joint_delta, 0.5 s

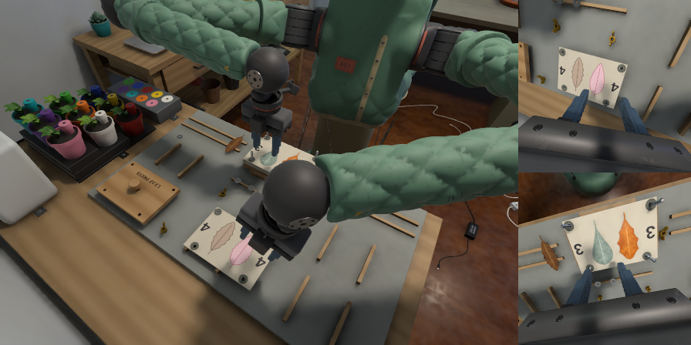R joints 111 49 -99 128 104 -87 88, 585 -151 106, 0 0 -100, 19 98 0, 46. L joints 109 22 -105 85 118 -72 47, 843 -59 111, -5 -27 -96, 17 95 -28, 56. Torso joints 456. Camera 1068 40 598, -60 -26 -75, -40 92 0

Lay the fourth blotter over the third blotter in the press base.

R481508506421494525414503
